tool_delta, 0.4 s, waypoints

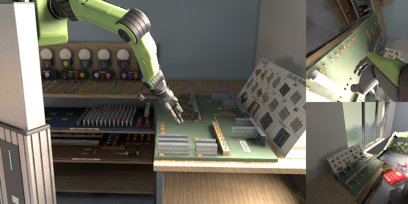R 109 474 1343, 53 78 -34, 18 29 94, 33, tips 15 22 125, 23 70 125, 6 71 125, -10 40 66. Base. Camera 579, 0 28 96, 100 0 0

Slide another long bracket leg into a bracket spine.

R500499500500500500499t499500499i500500500m500500500r500500500 B438500502
